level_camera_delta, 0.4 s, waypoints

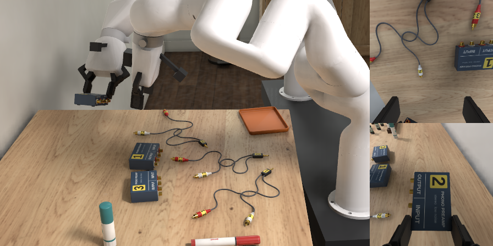R -265 608 1488, -21 65 -73, -97 -2 26, 59. L -136 587 1375, -17 98 4, -21 1 -98, 89. Camera 718, -2 44 90, 100 4 0

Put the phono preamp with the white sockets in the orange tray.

R500500500500500500489 L509474409499500499500
